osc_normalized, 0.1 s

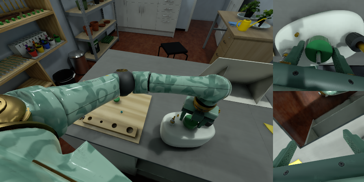R 305 -290 189, 0 0 -100, 0 100 0, 110. L 477 -6 136, 0 0 -100, 11 -99 0, 64. Base. Head 35 47. Camera 141 45 598, 56 39 -74, 57 -82 0

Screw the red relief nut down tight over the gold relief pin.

[0.000, 0.000, 0.000, 0.000, 0.000, 0.000, -1.00, 0.001, -0.001, 0.014, 0.000, 0.000, 0.000, -0.28, 0.000, 0.000, 0.000, 0.000, 0.000]
